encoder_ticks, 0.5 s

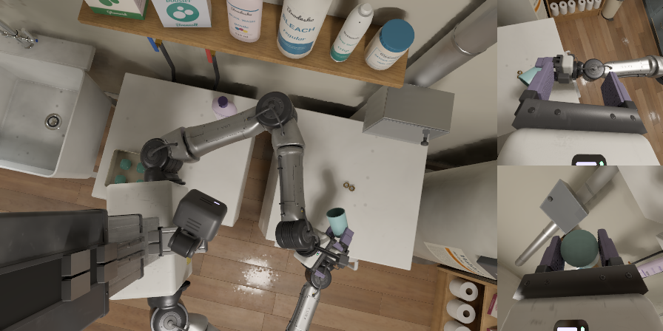R joints 72 40 -85 103 -11 -7 28, 605 -38 216, 57 82 -7, -47 25 -85, 54. L joints 108 17 -83 107 69 -67 -121, 502 -97 400, 58 -49 -65, -65 -76 0, 80. Torso joints 422. Base. Camera 287 65 1319, 2 13 -99, 100 -7 1
2864,2509,1080,3221,1921,1967,2369,54,3272,2237,1107,3271,2829,1282,670,80,422,0,0,2048

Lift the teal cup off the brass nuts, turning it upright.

2410,2501,1564,3335,1962,2027,2519,50,3272,2237,1107,3271,2829,1281,671,80,422,0,0,2048
